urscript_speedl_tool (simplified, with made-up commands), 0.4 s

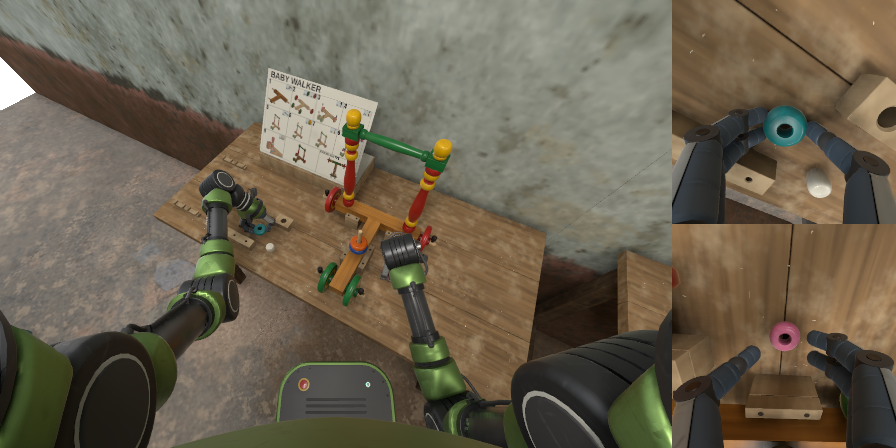R 167 790 346, -1 100 -2, -32 -3 -95, 47, tips 0 -33 145, 12 31 147, -12 31 146. L -271 824 507, -2 100 0, 100 2 -3, 38, tips 0 30 146, 12 -24 147, -12 -25 147. Base. Head 0 57. Camera 841, 0 84 54, 100 0 0

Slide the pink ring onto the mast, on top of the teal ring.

right: speedl(in_tool([0.000, 0.000, 0.000, 0.00, 0.00, 0.00]), a=5)
right: rq_move(160)
right: set_thumb([0.000, 0.000, 0.000])
right: set_index([0.000, 0.000, 0.000])
right: set_middle([0.000, 0.000, 0.000])
left: speedl(in_tool([-0.013, 0.060, -0.115, -0.01, 0.02, -0.06]), a=5)
left: rq_move(214)
left: set_thumb([0.000, -0.031, -0.010])
left: set_index([0.000, 0.021, -0.007])
left: set_middle([0.000, 0.021, -0.007])
set_base([0.000, 0.000, 0.000])
set_head([0.00, 0.00])
